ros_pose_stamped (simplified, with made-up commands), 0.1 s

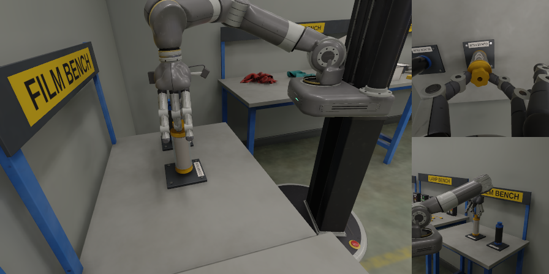R 578 321 199, -1 1 -100, -19 98 1, 32, tips 0 -30 176, 30 112 168, 0 26 178, -30 114 166. Base. Camera 428 913 462, 10 -88 -47, -99 -9 -5
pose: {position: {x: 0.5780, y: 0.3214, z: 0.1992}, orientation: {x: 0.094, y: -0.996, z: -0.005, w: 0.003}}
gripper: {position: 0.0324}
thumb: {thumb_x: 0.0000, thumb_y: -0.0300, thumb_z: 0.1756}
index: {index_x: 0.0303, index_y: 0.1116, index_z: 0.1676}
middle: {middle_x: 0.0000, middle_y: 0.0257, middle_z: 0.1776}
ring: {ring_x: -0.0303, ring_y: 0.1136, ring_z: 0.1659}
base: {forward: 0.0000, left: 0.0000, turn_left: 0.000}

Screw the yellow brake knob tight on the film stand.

pose: {position: {x: 0.5791, y: 0.3214, z: 0.1996}, orientation: {x: -0.109, y: -0.994, z: -0.004, w: 0.007}}
gripper: {position: 0.0174}
thumb: {thumb_x: 0.0000, thumb_y: -0.0191, thumb_z: 0.1726}
index: {index_x: 0.0303, index_y: 0.1042, index_z: 0.1721}
middle: {middle_x: 0.0000, middle_y: 0.0097, middle_z: 0.1727}
ring: {ring_x: -0.0303, ring_y: 0.1056, ring_z: 0.1709}
base: {forward: 0.0001, left: 0.0000, turn_left: 0.000}
